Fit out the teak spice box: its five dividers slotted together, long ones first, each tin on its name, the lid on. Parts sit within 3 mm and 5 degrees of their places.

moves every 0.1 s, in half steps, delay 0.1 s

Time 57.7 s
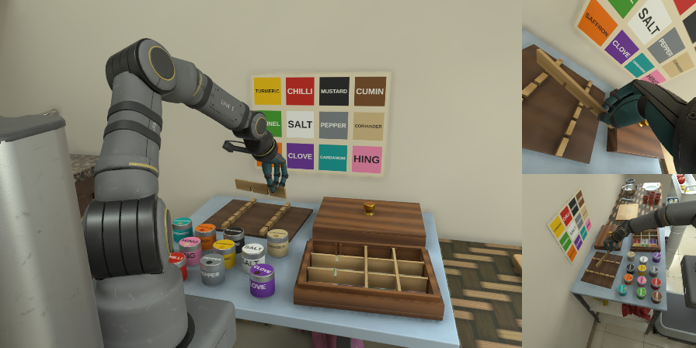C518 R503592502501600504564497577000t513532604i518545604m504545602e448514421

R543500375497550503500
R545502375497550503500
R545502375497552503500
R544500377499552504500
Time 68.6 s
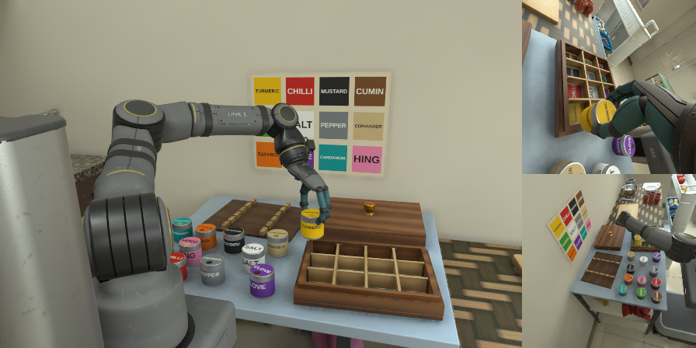C518 R523592457499600500551500414043t513510604i518566605m504567605e439539438

R527502499
R509500498501500498500
hold
R500500500
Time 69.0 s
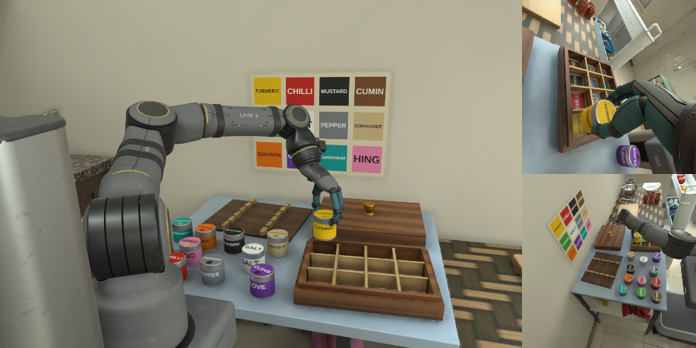C518 R528593457500600500551500414043t513510604i518566605m504567605e444540439

hold
R499510502
R499526502498498501500
R499548502
R500564500
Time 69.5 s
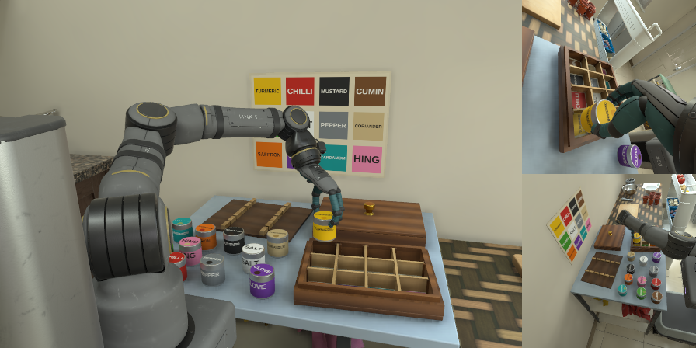C518 R528594457500600500552500414043t513510604i518566605m504567605e444541439

R500566500
R501556498499500502500
R502538499
R502520499
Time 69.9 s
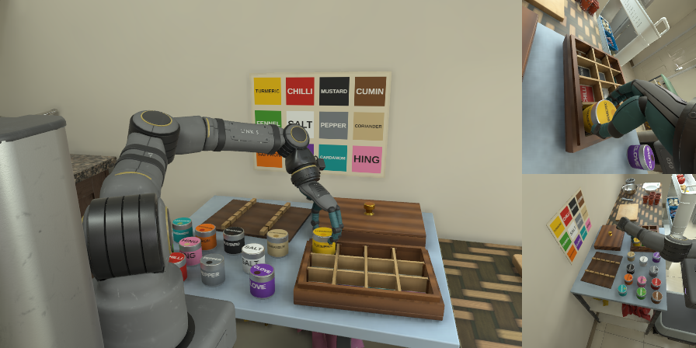C518 R528605457499600499552499415043t513510604i518566605m504567605e445545441

hold
hold
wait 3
R498498499
hold
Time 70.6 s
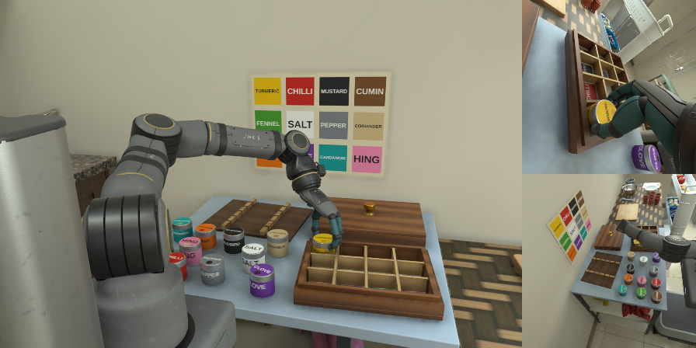C518 R528607457499600498552499415043t513510604i518566605m504567605e445546441

hold
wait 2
Rt500507500i500496500m500497500
R500502500t499500500i500499500m500499500
Rt500499500i500501500m500501500
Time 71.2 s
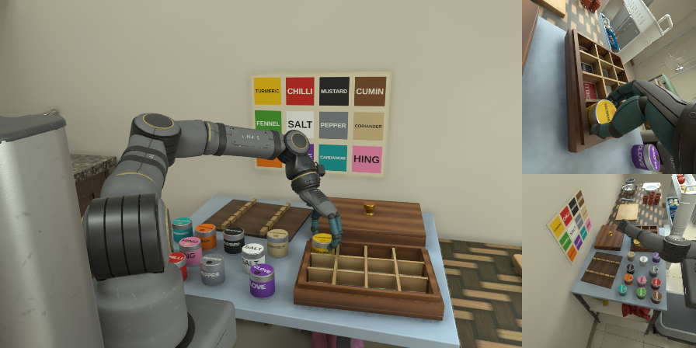C518 R527607457499600498552499415044t513510605i518566605m504567606e445546441

Rt500499500i500502500m500502500
Rt500498500i500503500m500503500
R502496499t500497500i500503500m500503500
R502478499t500492500i500509500m500508500
R496456499t500492500i500510500m500510500
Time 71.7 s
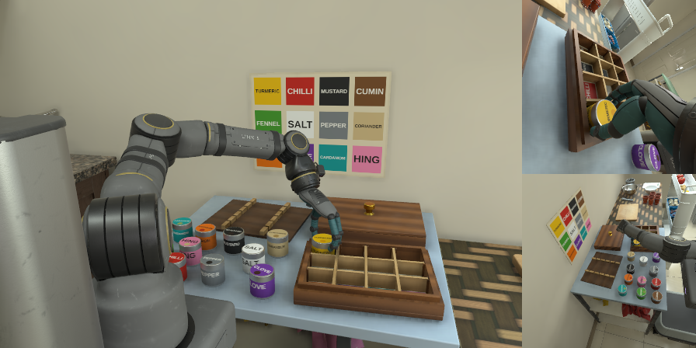C518 R527607457499600498552499415051t513506605i518570605m503570606e445546441

R468450504e470478490
R434456508e442478485
R399474513500500500500e418484481
R380486516
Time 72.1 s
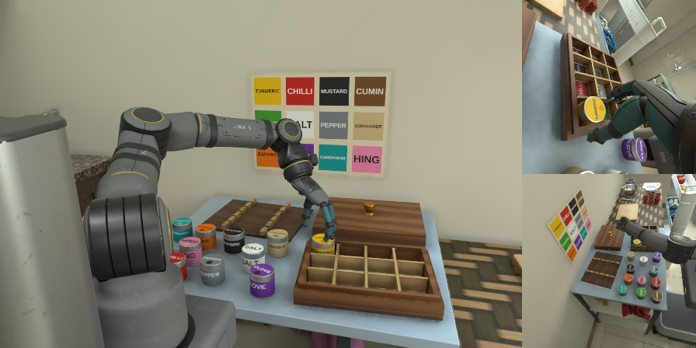C518 R521600458499600499552500415067t513499605i518579605m503579606e441542440

R369496518
R365500517500500500500
R365500517
R365498517
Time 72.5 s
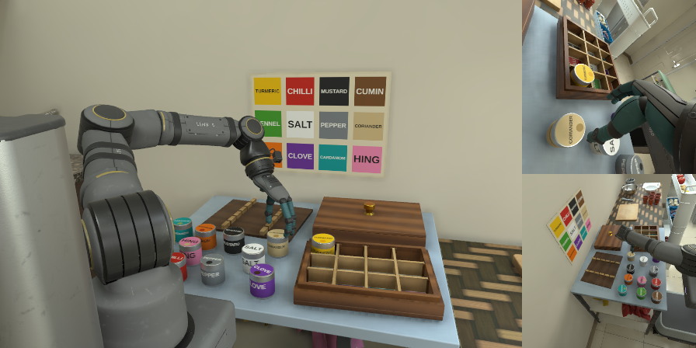C518 R500599461499600499552500415068t513499605i518579605m503579606e426540435

R365498517e427500454
R365500519500500500500
R365500519
R365500519
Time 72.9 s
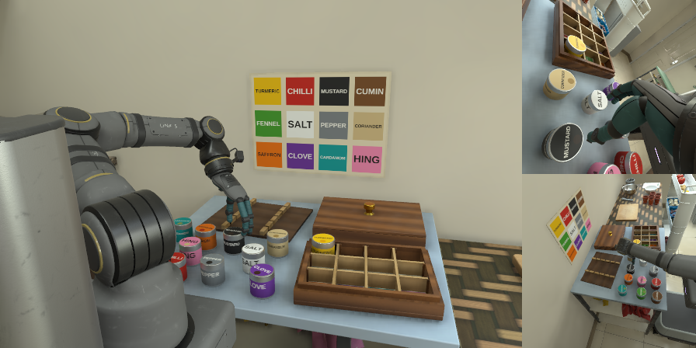C518 R475599464500600500553500415068t513499605i518579605m503579606e410539425

R365502517
R367506517
R369514518e465514468
R376520517e469520475
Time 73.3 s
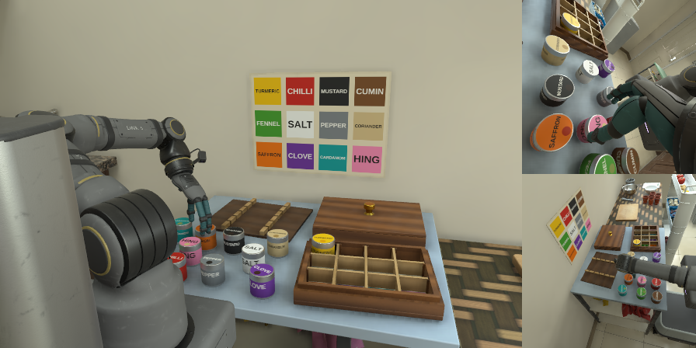C518 R452600467500600500553500415068t513499605i518579605m503579606e403540418

R395524514
R419524510
R451518506502500501500
hold
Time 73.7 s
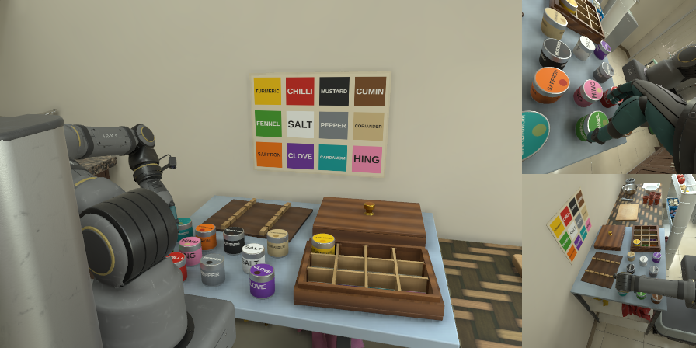C518 R438603469500600499553499415068t513499605i518579605m503579606e400543416

hold
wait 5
R504500501
hold
hold
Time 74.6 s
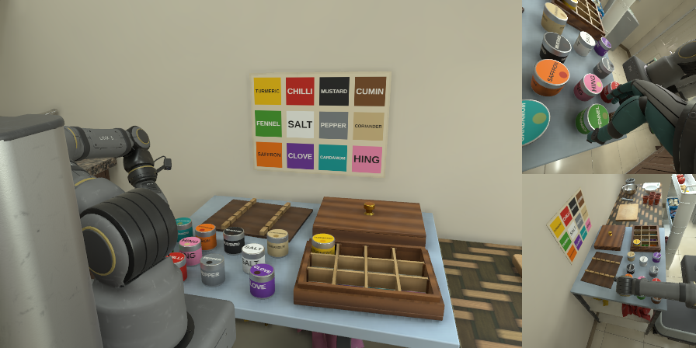C518 R436604469500600500553500415068t513499605i518579605m503579606e399543416

hold
R501522498t500502500i500498500m500498500
R499542498498498501500t500508500i500492500m500492500
R499544498t500512500i500488500m500489500
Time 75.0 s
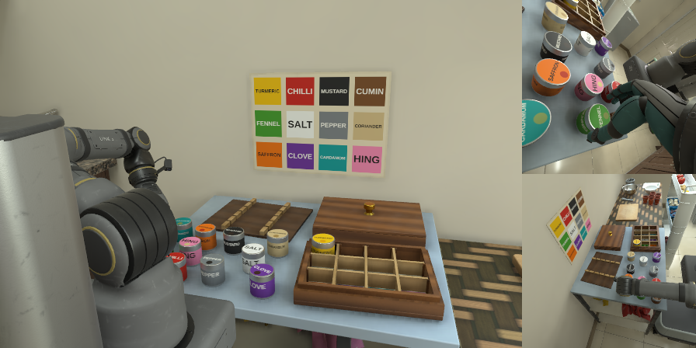C518 R436607469500600500553500415063t513501605i518576605m503577606e399544416

R500526500t500511500i500488500m500488500
Rt500510500i500495500m500495500
Rt500503500m500494500
Rt500503500i500497500m500499499
R502500501t500508499i499493499m500497499
Rt500513499i499490499m500496499
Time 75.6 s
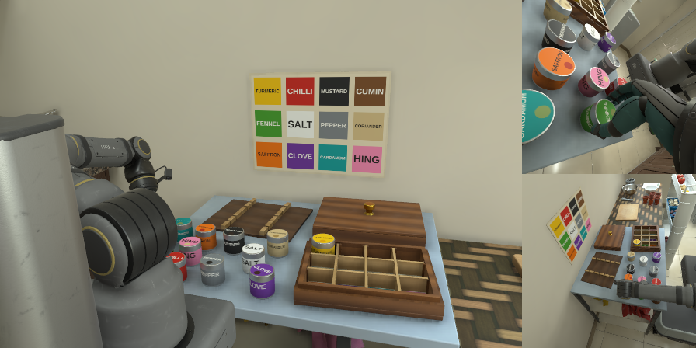C518 R436610469500600499553500415044t513510605i518567605m503567605e399546417

R502498501
R502486501t501514498i500490499m500494499
R502468501
R502434501
R507408498
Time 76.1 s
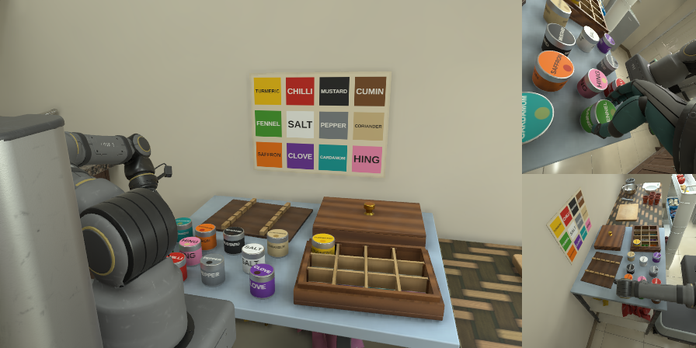C518 R436606469500600499553500415043t513511605i518566605m503567605e400544416

R529404491e508460486
R558420482e511464490
R591450474500502500500e511474497
R614476468
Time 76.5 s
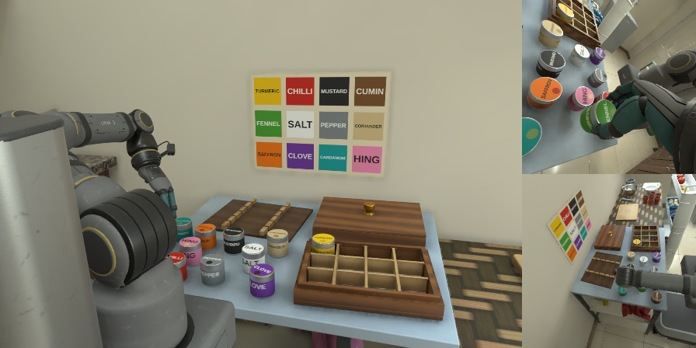C518 R441593468499600500553500415043t513511605i518566605m503567605e401538415

R627492463
R632498460
R633498458
R635500459
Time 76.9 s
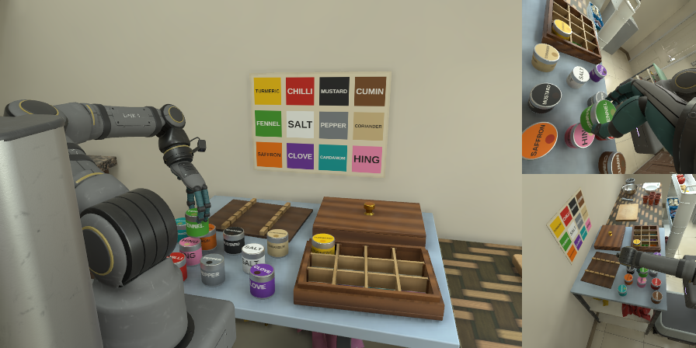C518 R464591461499600500553500415043t513511605i518566605m503567605e405534417

R635500459
R634500461e546496539
R634500461e551500542
R634500461
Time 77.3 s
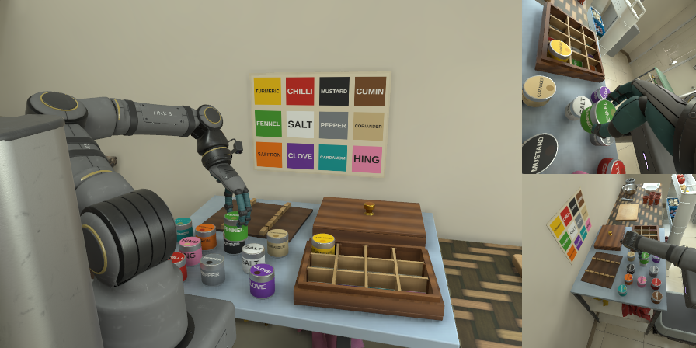C518 R486591454499600500553500415043t513511605i518566605m503567605e413533423

R635500459
R635500459
R634502461
R627506463
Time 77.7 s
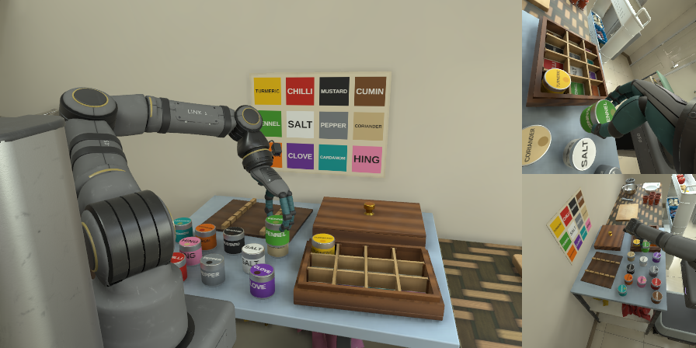C518 R507591447499600499553500415043t513511605i518566605m503567605e425532430

R611506469
R587506475501502498500
R555504486
hold
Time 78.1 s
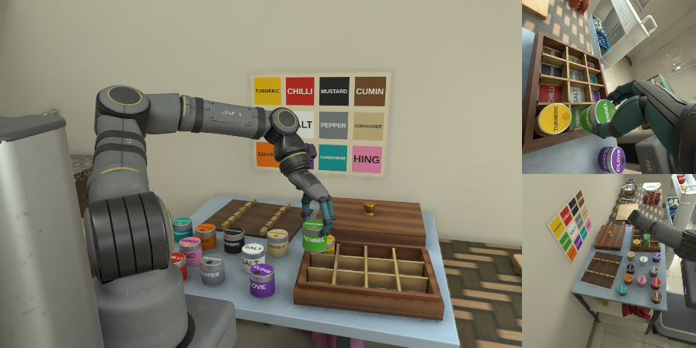C518 R523593443499600499552500415043t513511605i518566605m503567605e436533434

hold
R502500499
hold
hold
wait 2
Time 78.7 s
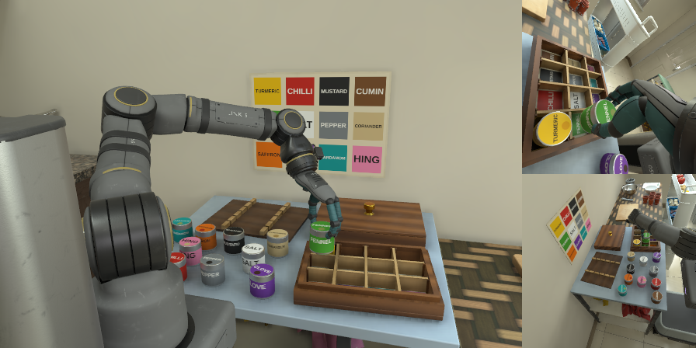C518 R524593442500600499552500414043t513511605i518566605m503567605e437533435

hold
R499500502
hold
hold
R500498500
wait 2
R502516499
R502536499
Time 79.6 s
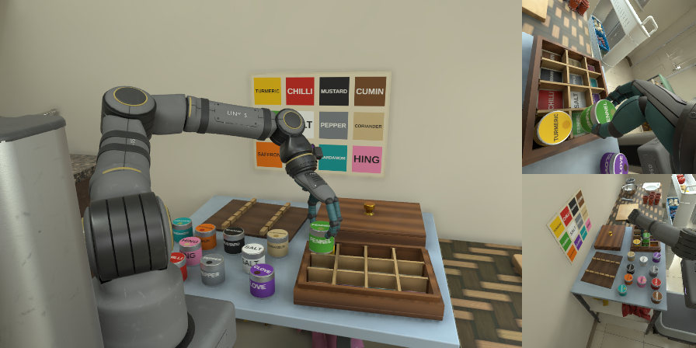C518 R524593443500600499552500415043t513511605i518566605m503567605e436533435

R502556499501498498500
R500566500
R500560500
R501548498e501524511
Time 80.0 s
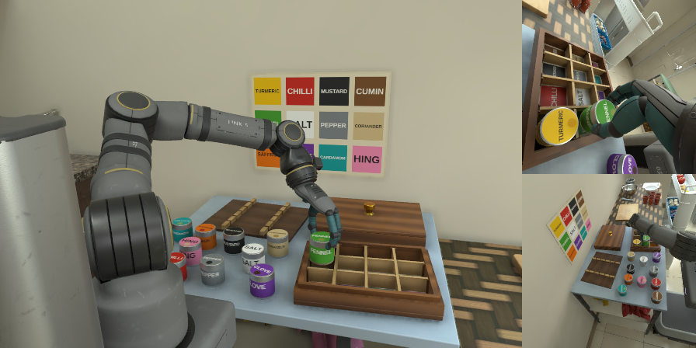C518 R524600443500600500552499415043t513511605i518566605m503567605e437535436

R501530498e502518509
hold
hold
hold
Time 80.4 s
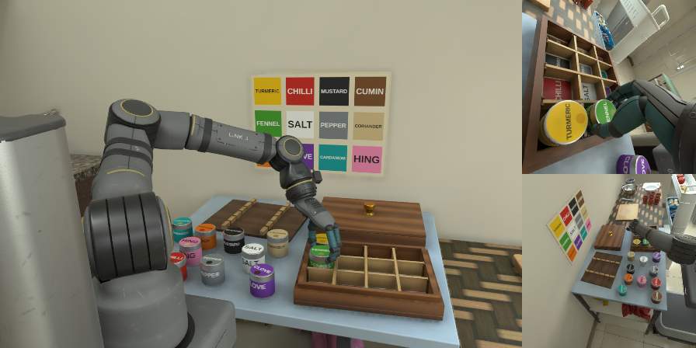C518 R524607442501600500553499415043t513511605i518566605m503567605e437539438

hold
R502500501t500507499i499495499m501497499
Rt500499500i500499500m500499500
Ri500501500m500501500
R500500500t500499500i500502500m500502500
Rt500499500i500503500m500503500
R500496500t500498500i500503500m500503500
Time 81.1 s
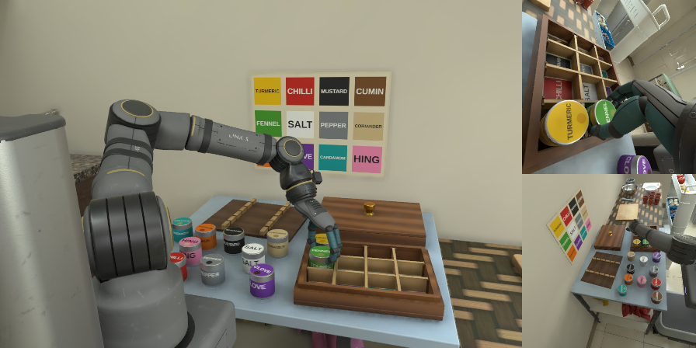C518 R524607442501600500553499415048t513508604i518568605m503569605e437539438

R500478500t500493500i500509500m500508500
R496460501t500491500i500511500m500510500
R470452503499502502500
R439460503t500496500i500504500
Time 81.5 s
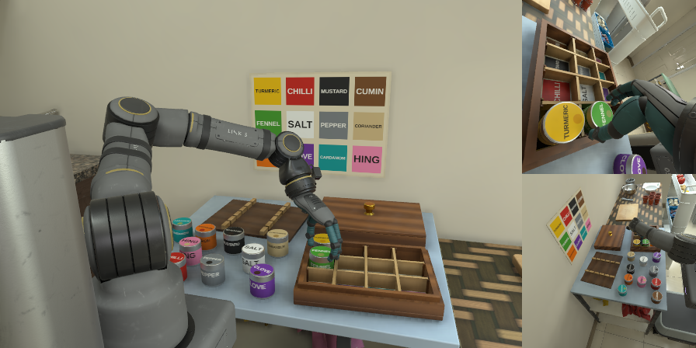C518 R523602443501600500553499415066t513500605i518579606m503578606e435536436

R406474504499504502500
R385488505
R376494507500504500500
R372498508e409498445
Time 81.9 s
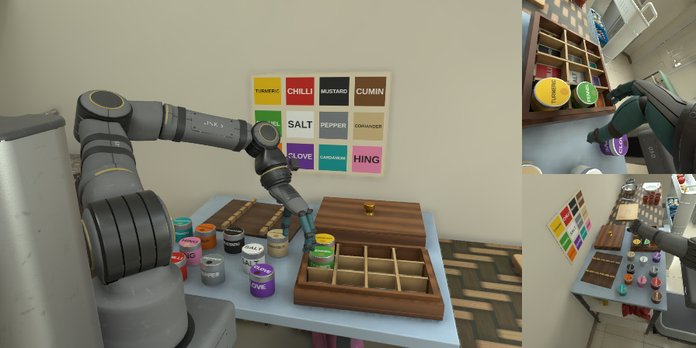C518 R508599443500600500551500414068t513499605i518580606m503579605e426534432

R370500507500504500500
R370500507499504502500
R370500507499504502500
R370500506499504502500
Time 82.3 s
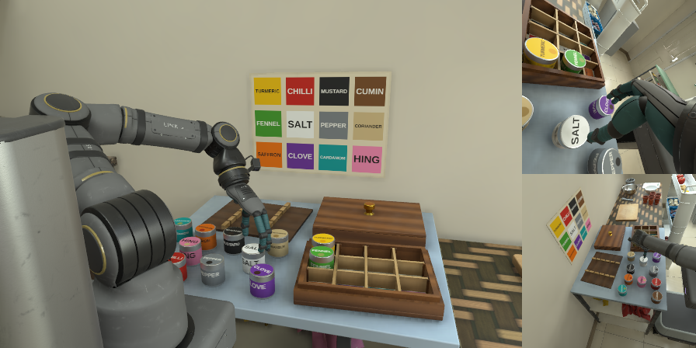C518 R484599445501600500549500413068t513499605i518580606m503579605e409533420

R370504506499504502500
R370508507499504502500
R374514508
R380520508499504502500
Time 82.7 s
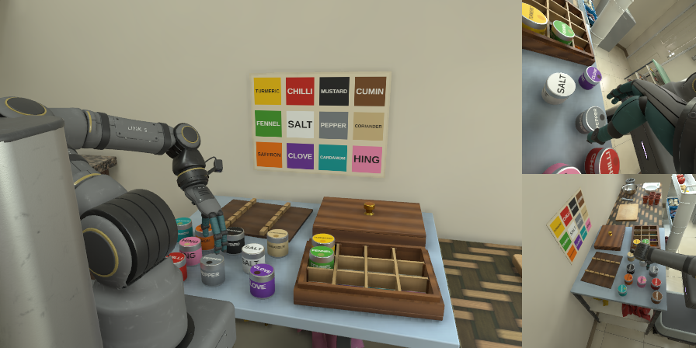C518 R463600446500600501548500412068t513499605i518580606m503579605e400533409

R400524505e470518463
R422524505
R454518502
R477508502
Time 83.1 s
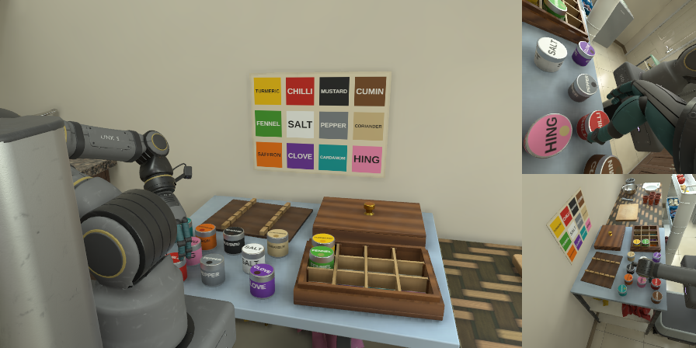C518 R448604447500600500547500412068t513499605i518580606m503579605e395536404

hold
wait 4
R504500501
hold
R506500502
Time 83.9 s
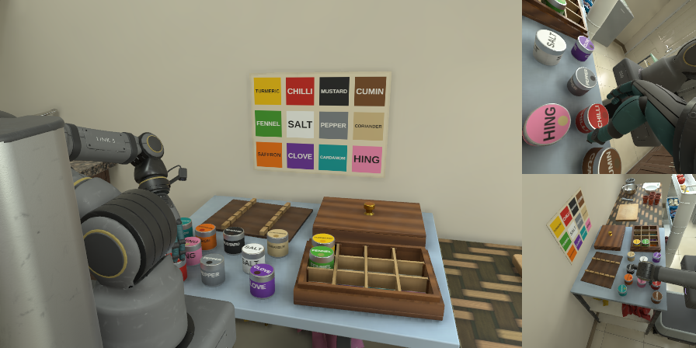C518 R447604447500600500547500411068t513499605i518580606m503579605e395536403

hold
hold
hold
R501524498t500502500i500498500m500497500
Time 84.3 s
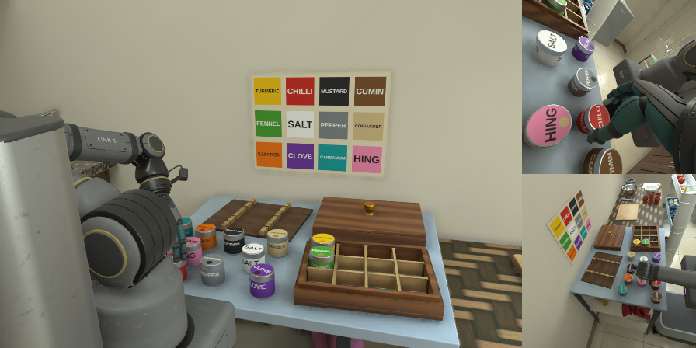C518 R447604447500600500547500411068t513499605i518580606m503579605e395536404

R499544496498502499500t500508500i500493500m500492500
R499544496t500512500i500489500m500488500
R501526498t500511500i500489500m500488500
Rt500510500i500490500m500495500
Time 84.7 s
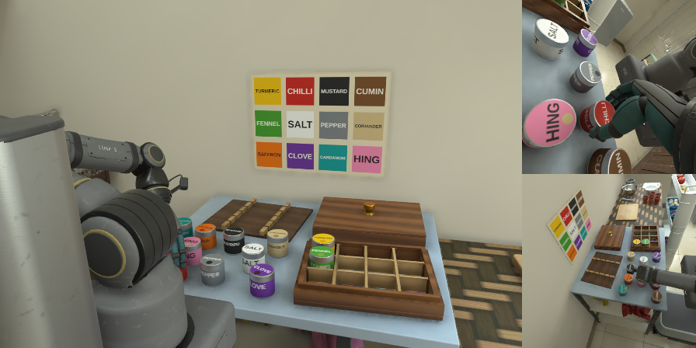C518 R447610447500600499546499411048t513509605i518570606m503569606e395538405

Rt500503500i500496500m500495500
Rt500501500i500499500m500498500
Rt500506499i499497499m500497499
Rt501512499i499493499m500496499
R502498501t501514499i499492499m501495499
R502486501t501515498i500491499m501493499
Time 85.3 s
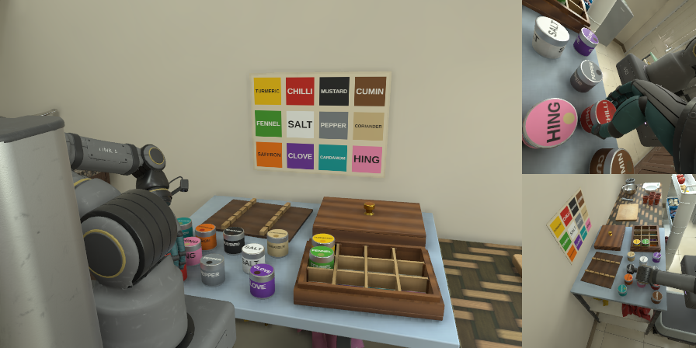C518 R447610447500600500546500411044t513510605i518567605m503567605e395538405

R502468501
R502436501i500491499
R506408500
R531404502500498500500
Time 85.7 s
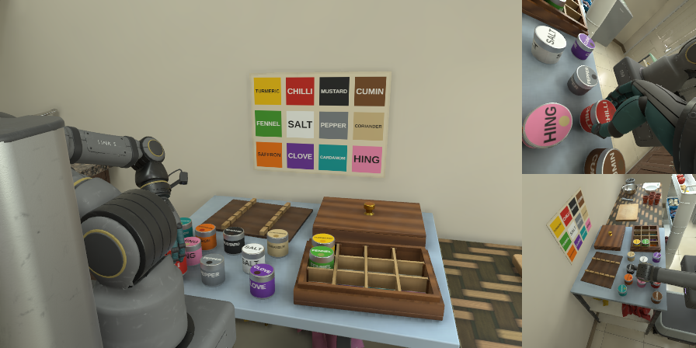C518 R447602447500600500546500411043t513511605i518566605m504567606e396535403

R563420504
R599452507500498500500
R624476509500498500500e538492560
R638492511e547500572
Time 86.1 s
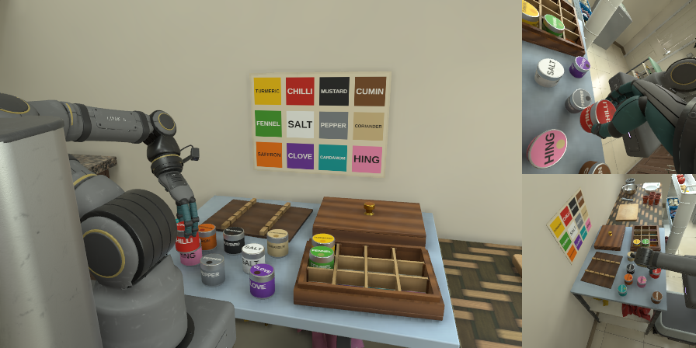C518 R460592448500600500547500412043t513511605i518566605m504567606e401530407

R642498510500496500500e555502576
R644500511
R644500509
R644500511501496498500
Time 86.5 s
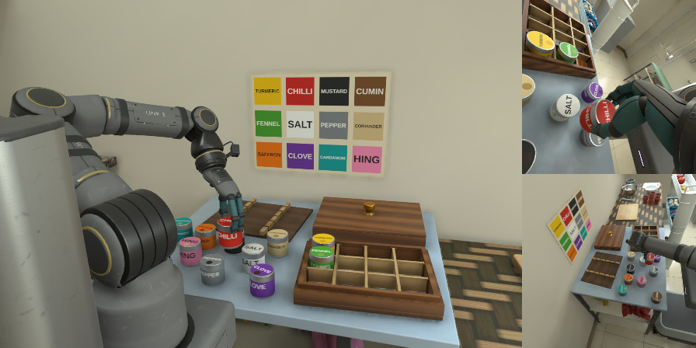C518 R480591449499600500548500412043t513511605i518566605m504567606e408530417

R644500511
R644500511501496498500
R644500511
R644502511501496498500
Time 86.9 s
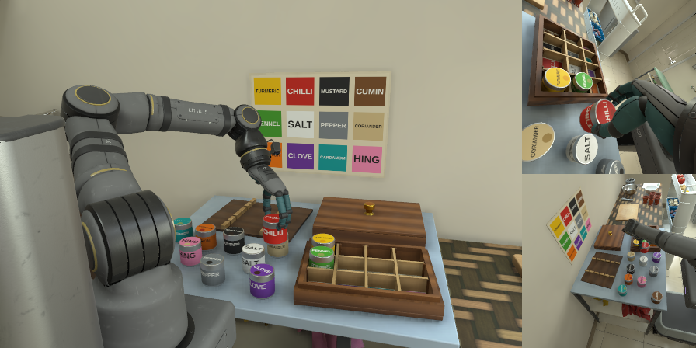C518 R504591451500600499549499413043t513511605i518566605m504567606e422531428

R644502511
R642504510502496501500
R638506509
R620508508
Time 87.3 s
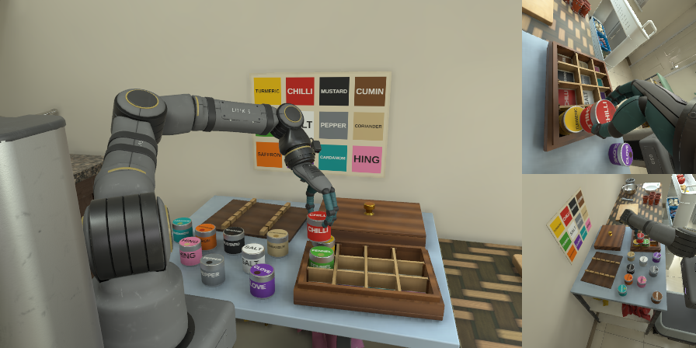C518 R527591452500600499551499414043t513511605i518566605m504567606e440534436

R596508506502498499500
R559506505
hold
hold
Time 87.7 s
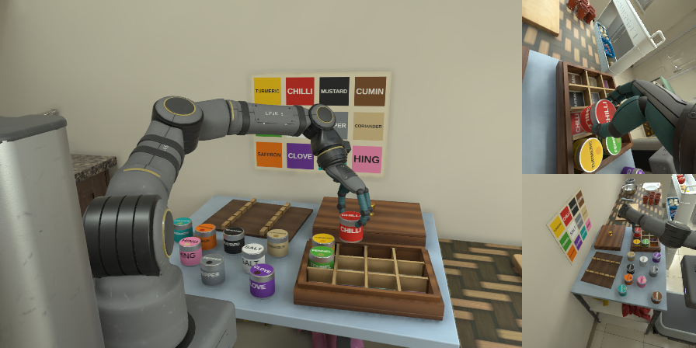C518 R542593453500600500551500414043t513511605i518566605m504567606e457538438

hold
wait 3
R498500499
hold
hold
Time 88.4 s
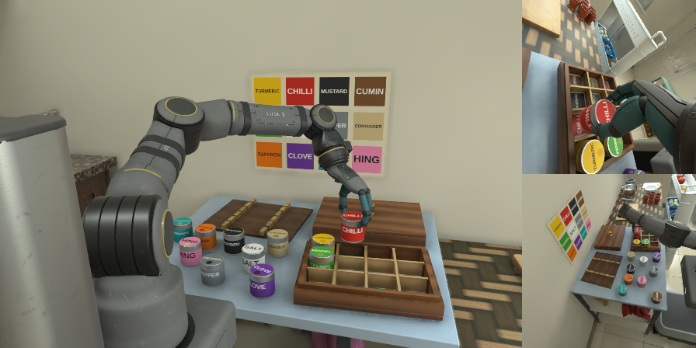C518 R542593453500600500551500414043t513511605i518566605m504567606e457538438

hold
hold
R502516501498498501500e500516506
R502536501
R502556501498498501500
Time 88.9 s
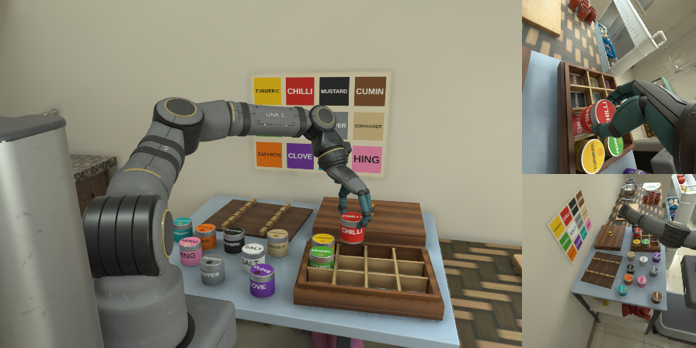C518 R542594453500600499552500414043t513511605i518566605m504567606e457539438

R502566501
R500560500
R500548500
R500530500
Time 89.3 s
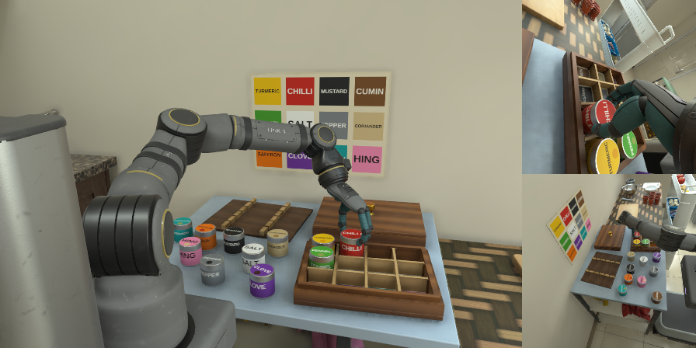C518 R542604453499600499552499415043t513511605i518566605m504567606e457544440

hold
hold
hold
hold
R500500500t500507499i500496499m500497499
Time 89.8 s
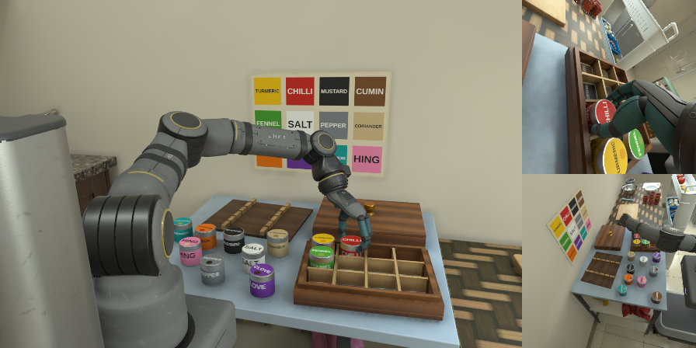C518 R542607453499600499552499415043t513510605i518566605m504567606e457545441

Rt501500500i500499500m500499500
Rt500499500i500501500m500501500
Rt500499500i500502500m500502500
Rt500499500i500503500m500503500
R500496500t500498500i500503500m500503500
R501478498t500492500i500508500m500509500
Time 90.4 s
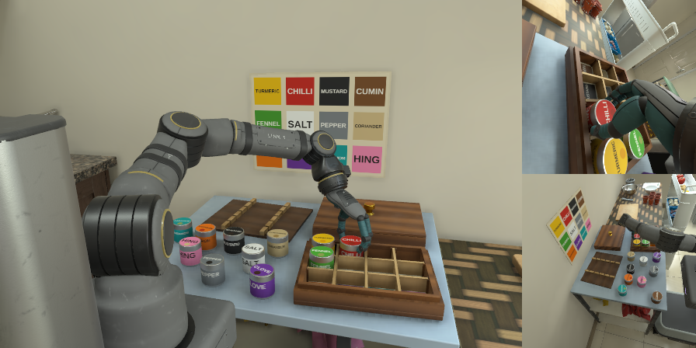C518 R542607453499600499552499415048t513508604i518569605m503569606e457545441

R496460499t500491500i499510500m500510500
R471452499500502500500
R442458499500506500500
R409474501500508500500
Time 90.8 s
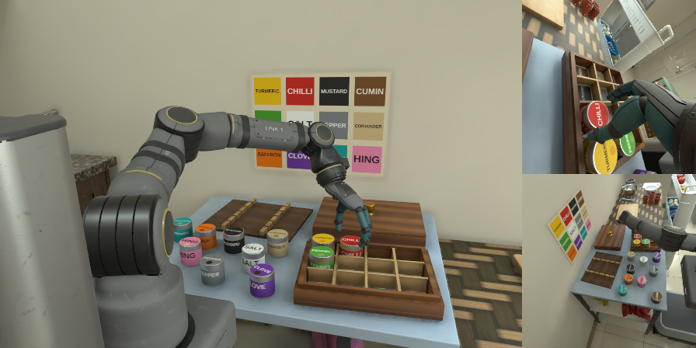C518 R538601453499600499552499414067t513499605i518579605m503579606e454541440

R388488500500510500500
R378496501500510500500e401482484
R374500500500512500500e402486479
R374502500500512500500e408490474
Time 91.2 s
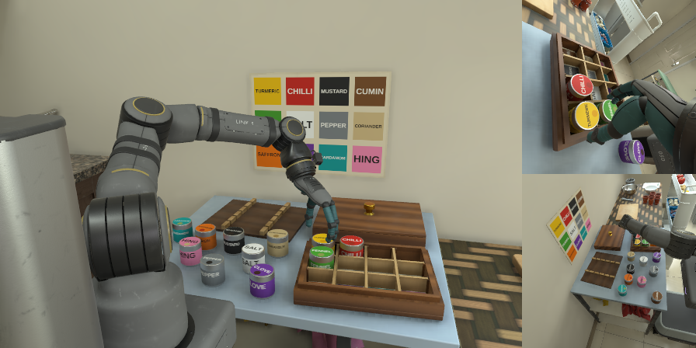C518 R519599454500600500547500412068t513499604i518579605m503579606e438537437

R374508500500512500500e413490469
R378514501500512500500e419496469
R384520501499510502500
R403522500499510502500
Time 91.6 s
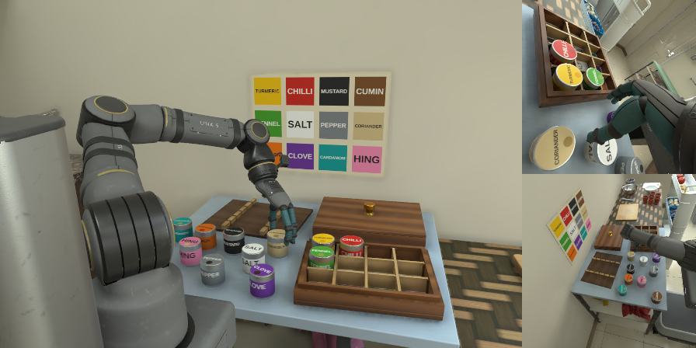C518 R501600454501600500541500409068t513499604i518579605m503579606e427536433

R426522499499508502500
R454516501
hold
hold
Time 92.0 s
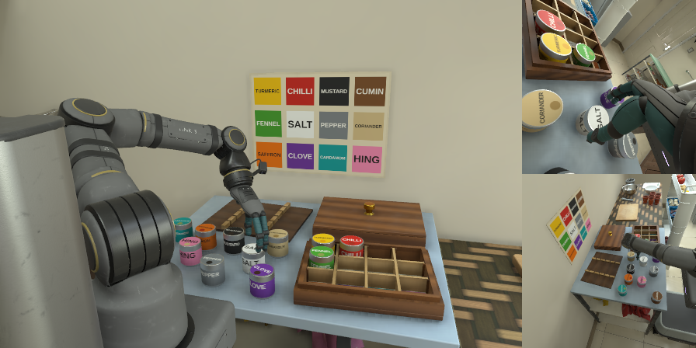C518 R489604454500600500538500407068t513499604i518579605m503579606e418536429

hold
hold
R502524501t500506500i500494500m500495500
R502544501t500511500i500489500m500489500
R502546501t500512500i500488500m500488500
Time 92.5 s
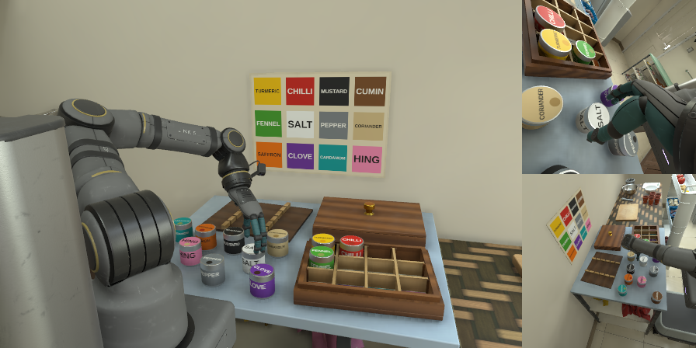C518 R489606454500600500538500407063t513501605i517576605m503577606e418537429

Rt499512500i500490500m500489500
Rt500504500i500498500m500499500
Rt500508499i500496499m500499499
Rt501513499i500493499m500497499
Ri500492499
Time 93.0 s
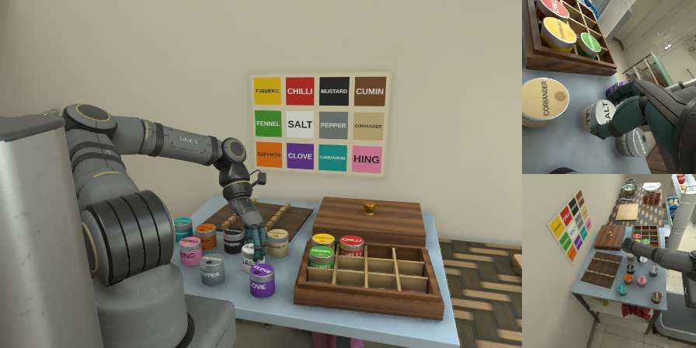C518 R489610454500600500538500407044t513511604i518567605m503568605e419539431

Rt501514498i500490499m500494499
R502498499
R502488499
R502470499
R502436501
R504408499
